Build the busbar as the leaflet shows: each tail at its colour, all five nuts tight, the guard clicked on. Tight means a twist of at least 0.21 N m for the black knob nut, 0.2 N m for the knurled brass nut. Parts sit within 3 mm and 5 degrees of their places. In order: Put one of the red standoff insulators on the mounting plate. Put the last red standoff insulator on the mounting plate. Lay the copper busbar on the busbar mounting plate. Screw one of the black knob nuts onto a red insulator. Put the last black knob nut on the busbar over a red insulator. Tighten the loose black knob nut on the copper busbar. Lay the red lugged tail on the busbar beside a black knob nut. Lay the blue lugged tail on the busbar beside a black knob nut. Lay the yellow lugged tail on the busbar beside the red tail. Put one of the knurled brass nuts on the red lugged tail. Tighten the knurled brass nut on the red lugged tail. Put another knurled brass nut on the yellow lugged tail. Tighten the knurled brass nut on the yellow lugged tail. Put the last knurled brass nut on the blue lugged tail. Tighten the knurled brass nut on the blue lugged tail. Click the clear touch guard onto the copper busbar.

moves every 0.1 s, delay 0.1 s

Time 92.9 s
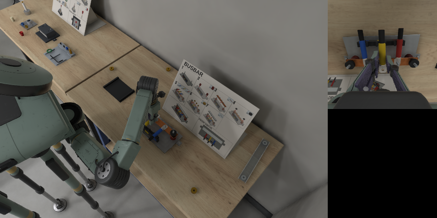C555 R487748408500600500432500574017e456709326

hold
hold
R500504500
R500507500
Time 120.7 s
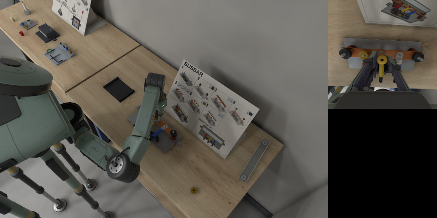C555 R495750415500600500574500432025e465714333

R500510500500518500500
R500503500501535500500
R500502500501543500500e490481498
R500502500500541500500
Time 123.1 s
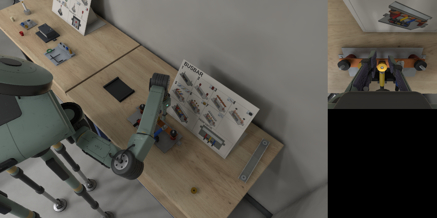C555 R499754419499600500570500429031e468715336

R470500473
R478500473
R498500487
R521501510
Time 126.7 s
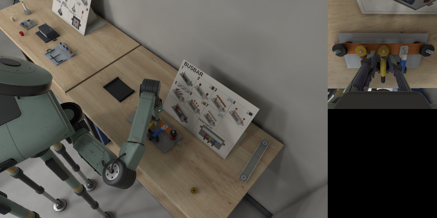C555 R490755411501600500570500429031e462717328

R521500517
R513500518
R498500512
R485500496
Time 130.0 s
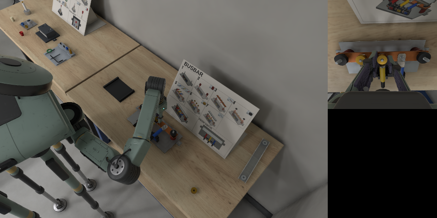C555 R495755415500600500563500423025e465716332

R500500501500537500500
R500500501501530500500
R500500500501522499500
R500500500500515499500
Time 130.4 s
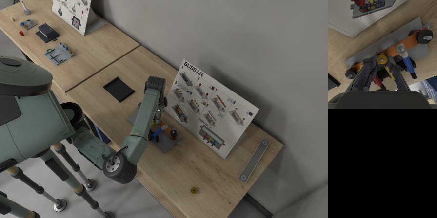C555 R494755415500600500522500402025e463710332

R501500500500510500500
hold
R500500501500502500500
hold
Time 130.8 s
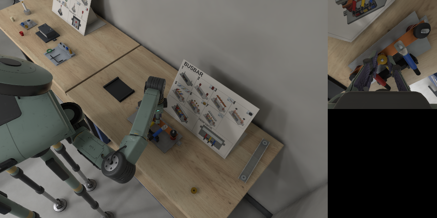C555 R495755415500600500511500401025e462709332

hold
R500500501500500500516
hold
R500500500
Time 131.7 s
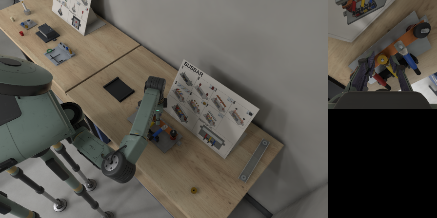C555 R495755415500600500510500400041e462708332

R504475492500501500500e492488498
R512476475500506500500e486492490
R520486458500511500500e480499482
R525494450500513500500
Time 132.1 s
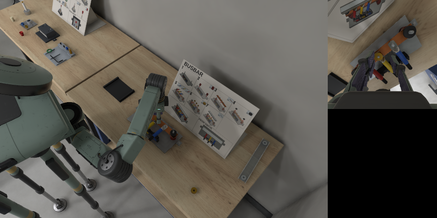C555 R497747410500600500506500400041e458705330

R525498448500513500500
R525500448500512500500
R526501447499513500500
R526501448499513500500
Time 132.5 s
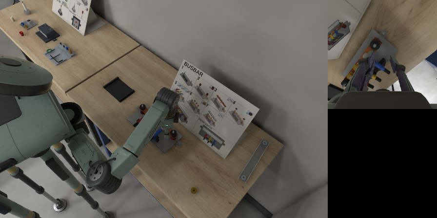C555 R508745387500600501487501401041e450708322

R525500448499512500500e489501492
R525500448499512500500e491501494
R526500448499513499500e495501497
R527501447499513499500e497502498
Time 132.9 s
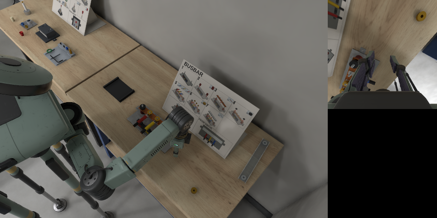C555 R520746362499600501466500406041e445710318

R527502447499513499500
R525507449499514499500
R524514451499515499500
R519525464499509499500
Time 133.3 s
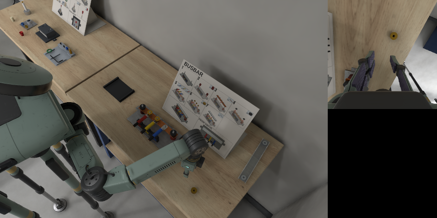C555 R531748339500600501447500415041e447712318

R513533476499503500500
R507531488
R503523497
R501511501
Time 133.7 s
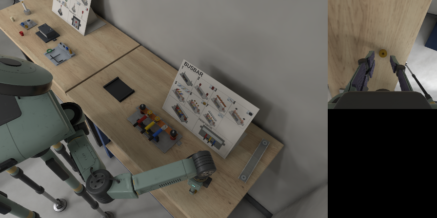C555 R535759329499600501442500418041e448717317

R501503500500500499500
R500500500
hold
R500501501
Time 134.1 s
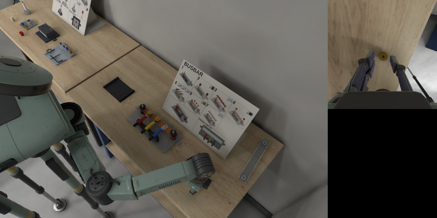C555 R535762329500600500443500418041e448719317

R500506500
R499512499
R498513499
R499510499
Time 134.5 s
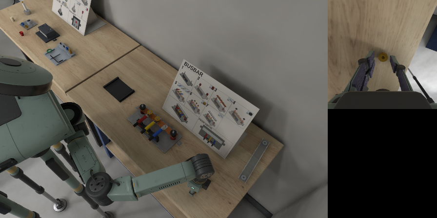C555 R535764329500600500443500418041e447720316

R499505500
hold
R500500500
hold
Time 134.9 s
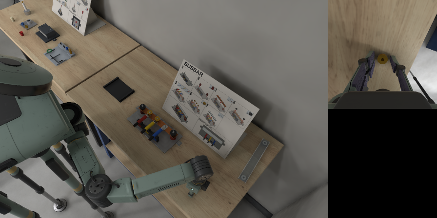C555 R535767329500600500443500418041e446721315

R500500500500500500473
hold
hold
hold
hold
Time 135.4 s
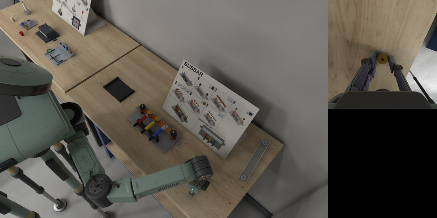C555 R535767329500600500443500418027e446721315

hold
hold
hold
R500498500
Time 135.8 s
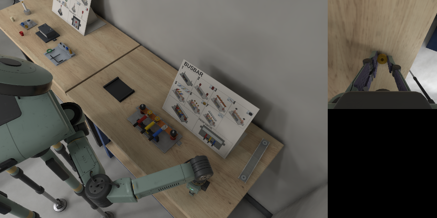C555 R535767329500600500443500418025e446721315

R500485500
R499470502
R496457510
R492454520500497500500
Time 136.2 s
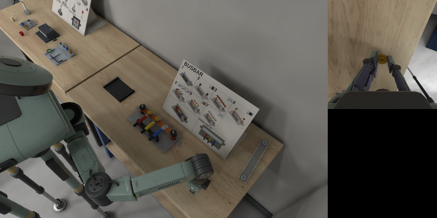C555 R534761330500600500443500418025e447718316

R486464535500483500500
R481478547500468501500
R478491553500464501500
R478497555500467501500
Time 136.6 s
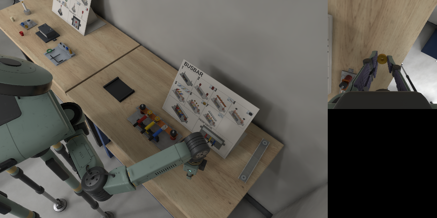C555 R529745343501600500464500407025e446711318

R478500554500469501500
R477501555501469501500
R477501556501469501500
R477501557501469501500
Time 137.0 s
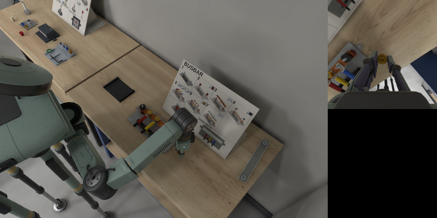C555 R519744367500600499511499401025e448711319

R478501557501469500500e517500513
R478501554501470500500
R479502550501470501500
R482505544500472501500
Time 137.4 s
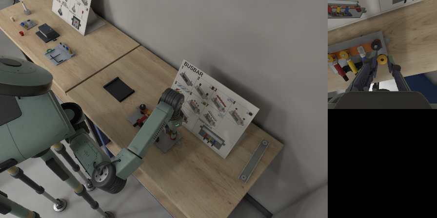C555 R510745391501600499553499415025e455711324

R488510530500483500500
R494512516
R497509506
R500503502501500501500
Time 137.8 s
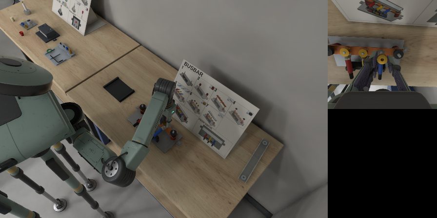C555 R504748404501600499574499433025e462714329

hold
R500500500
hold
R500503500
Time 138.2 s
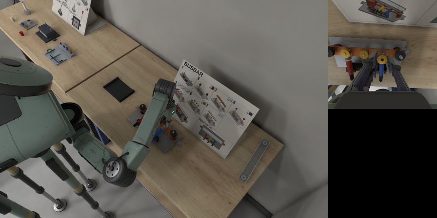C555 R504749405500600500574500433025e462714329

R500507500
R500512500
R500515500500503500500
R500511500500518500500
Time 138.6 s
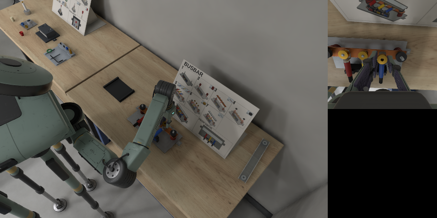C555 R504752405500600500574500433025e462716329

R500504500500535500500e493486498
R500502500500543500500
R500502500500541500500
R500502500500526500500
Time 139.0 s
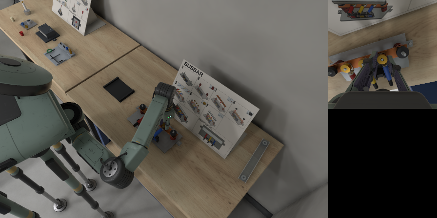C555 R504754405500600500539500408025e460712328

hold
hold
hold
R500502500500500500510
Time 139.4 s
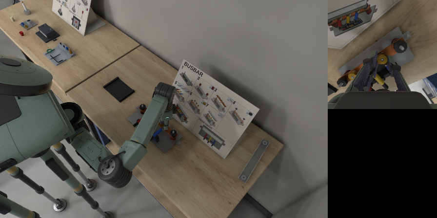C555 R504754405500600500517500401025e459710328

R500502500500500500506
hold
hold
R500499500500491500500
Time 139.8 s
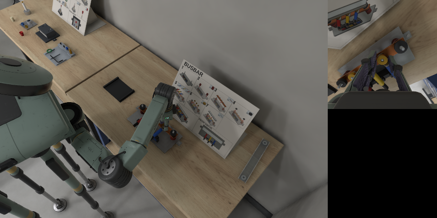C555 R504755405500600500517500401031e459710328

R500498501500475500500
R500499501500464500500
R500500500500460500500
R501500498500468500500
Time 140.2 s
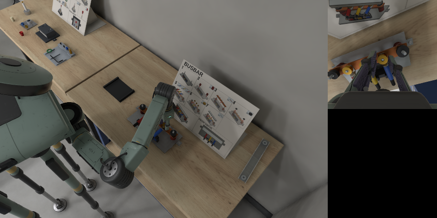C555 R504754405500600500547500412031e461714328

R503500497500485500500
R508500502
R514500511
R514500515
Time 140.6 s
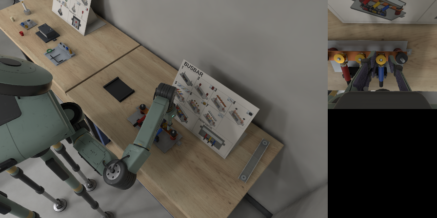C555 R505754405499600501571501429032e462717329

R503500513
R487500500e494496495
R471500480e477499477
R474500471
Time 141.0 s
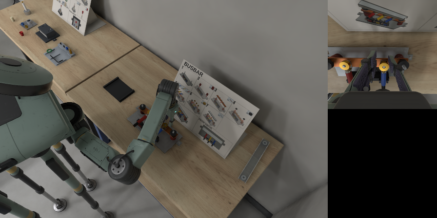C555 R506754409500600500570500429031e465716332

R488499479
R511499498
R529501521
R527501528
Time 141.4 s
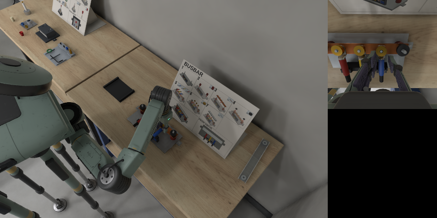C555 R502754401500600501570501429032e459717325

R510501521
R489500502
R471499479
R473500471
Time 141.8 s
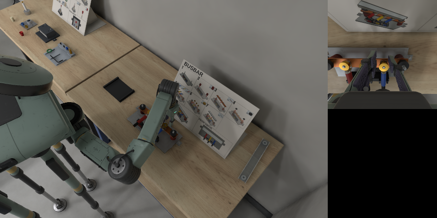C555 R506755409500600500570500429031e465716332

R488500480
R511500499
R529501521
R527500528499500500500e525491528
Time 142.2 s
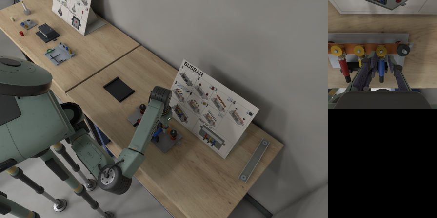C555 R502754401500600501570500429032e459718325

R510500521
R489500502
R472500480
R474500471
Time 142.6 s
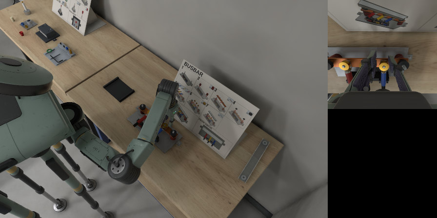C555 R506755409500600500570500429031e465716332

R487500479
R511500499
R529501521
R527500528
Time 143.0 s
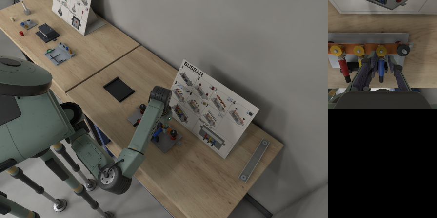C555 R502755402500600500570500429032e459718325

R510500521
R489500502
R472500480
R474500471e472503471
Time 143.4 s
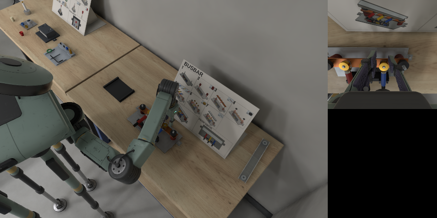C555 R506755409500600500570500429031e465716332

R487500479
R508500496
R521501513
R518500519
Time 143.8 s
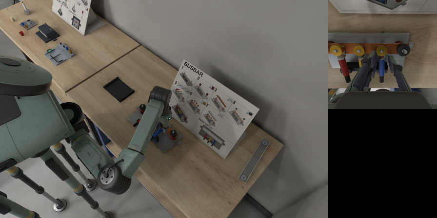C555 R501755401501600500570500429032e458717325

R506500515
R491500503
R479500488
R481500482
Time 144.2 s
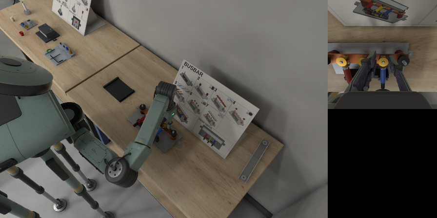C555 R504755406500600500570499429032e463716329

R494500485
R510500496
R520501512
R518500520
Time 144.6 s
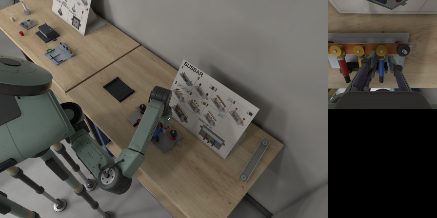C555 R501755401500600500570500429032e459718325

R506500516
R490500503
R479500488
R481500481e481501482
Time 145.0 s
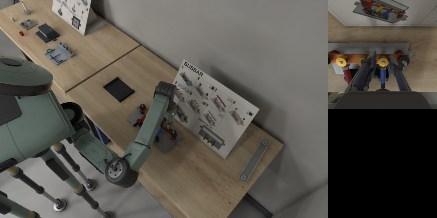C555 R504755406501600500570499429032e463717329

R493499484
R509500496
R521501512
R518501519
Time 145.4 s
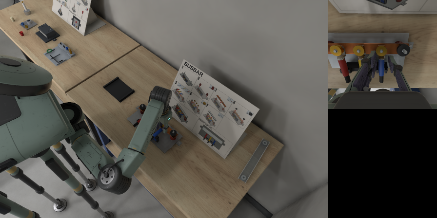C555 R501755401500600500570500429032e458718325

R506501516
R491500505
R480500488
R481500481
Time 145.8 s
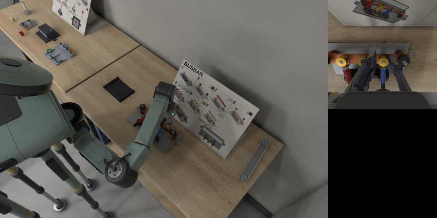C555 R504755406500600500570499429033e463717329

R492499484
R508500495
R516501508
R515501513500499500500
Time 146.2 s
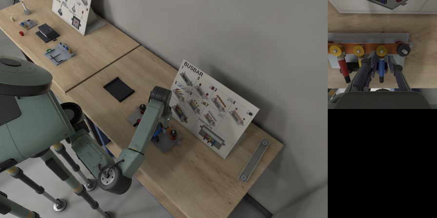C555 R501755401500600500571500429032e458718325

R507501510499496500500
R501500505500496500500
R499499502500498499500
R499500500
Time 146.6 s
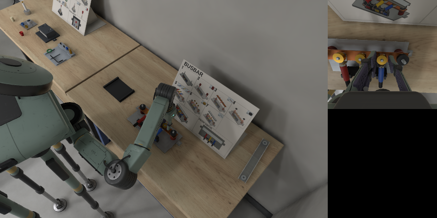C555 R504755405499600500574500432031e463718329

hold
hold
R500500500500500500483
hold
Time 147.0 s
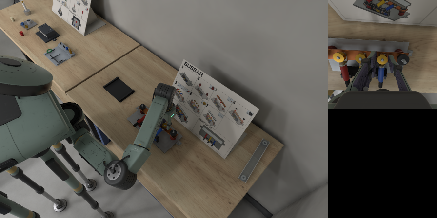C555 R504755405500600500574500433031e462718328

hold
hold
hold
hold
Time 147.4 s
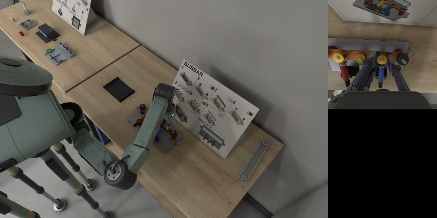C555 R504755405500600500574500433025e462718328

R500500501500508500500
R500500501500523500500e496489500
R500500501500534500500
R500500501501538500500
